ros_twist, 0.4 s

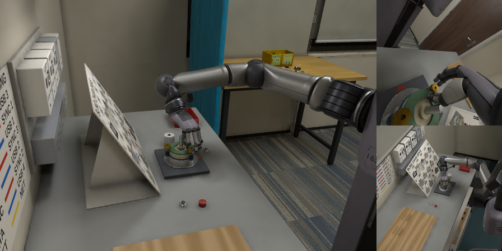R 392 -408 75, -1 13 -99, -4 99 13, 25, tips 14 21 104, 20 58 105, 5 59 105, -9 33 55. Base. Camera 872 263 546, -51 -74 -43, -83 56 4

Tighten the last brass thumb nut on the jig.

twist: {linear: {x: 0.001, y: 0.001, z: -0.002}, angular: {x: 0.01, y: 0.00, z: -0.03}}
gripper: {position: 0.014}
thumb: {thumb_x: 0.002, thumb_y: 0.017, thumb_z: 0.000}
index: {index_x: 0.000, index_y: -0.017, index_z: 0.000}
middle: {middle_x: 0.000, middle_y: -0.021, middle_z: 0.001}
ring: {ring_x: 0.000, ring_y: 0.000, ring_z: 0.000}
cmd_vel: {linear: {x: 0.000, y: 0.000}, angular: {z: 0.000}}
